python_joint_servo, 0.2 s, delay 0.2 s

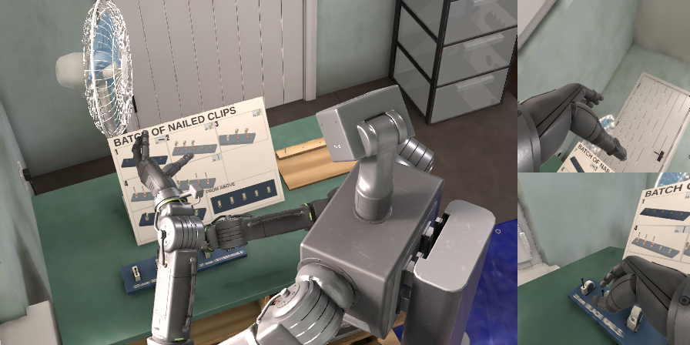R joints 24 15 -49 87 -12 -38 97, 576 23 78, 35 64 -69, 93 -33 17, 9, tips 13 25 104, 12 55 105, 6 37 62, -8 34 55, -18 33 50. L joints 40 32 -25 135 29 -47 100, 482 37 526, 28 -96 -5, -89 -24 -38, 81, tips 13 10 103, 18 -89 104, 3 -89 105, -11 -90 102, -24 -88 86. Torso joints 759. Base. Camera -256 835 1550, 38 -58 -72, -86 -51 -4
right.servo_j([0.415, 0.260, -0.863, 1.519, -0.207, -0.660, 1.697])
right.gripper.move(0.009)
right.move_thumb(0.013, 0.025, 0.104)
right.move_index(0.012, 0.055, 0.105)
right.move_middle(0.006, 0.037, 0.062)
right.move_ring(-0.008, 0.034, 0.055)
right.move_little(-0.018, 0.033, 0.050)
left.servo_j([0.704, 0.563, -0.434, 2.363, 0.500, -0.815, 1.741])
left.gripper.move(0.081)
left.move_thumb(0.013, 0.010, 0.103)
left.move_index(0.018, -0.089, 0.104)
left.move_middle(0.003, -0.089, 0.105)
left.move_ring(-0.011, -0.090, 0.102)
left.move_little(-0.024, -0.088, 0.086)
torso.move(0.759)
base.move(0.000, 0.000, 0.000)

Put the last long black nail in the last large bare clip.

right.servo_j([0.420, 0.268, -0.863, 1.548, -0.193, -0.688, 1.691])
right.move_index(0.012, 0.054, 0.105)
right.move_middle(0.005, 0.037, 0.062)
right.move_ring(-0.008, 0.034, 0.054)
left.servo_j([0.703, 0.563, -0.434, 2.363, 0.500, -0.814, 1.741])
